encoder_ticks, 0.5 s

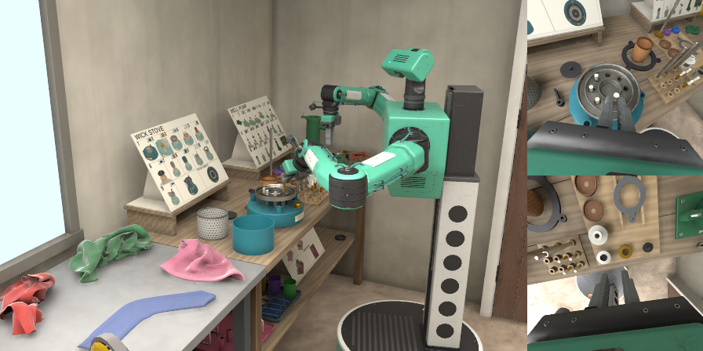R joints 108 79 -90 137 -74 99 77, 363 -331 989, -1 1 -100, -29 -96 -1, 22. L joints 86 64 -87 137 65 -47 -149, 491 129 956, 47 -59 -66, -78 -62 0, 9. Torso joints 543. Base. Camera 255 2037 1570, 16 -94 -30, -99 -17 0
3277,2943,1026,3612,1207,3175,2926,22,3023,2772,1060,3606,2793,1518,349,9,543,0,0,2048

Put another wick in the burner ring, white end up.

3277,2943,1026,3612,1207,3175,2926,22,3005,2764,1047,3595,2773,1516,345,7,543,0,0,2048
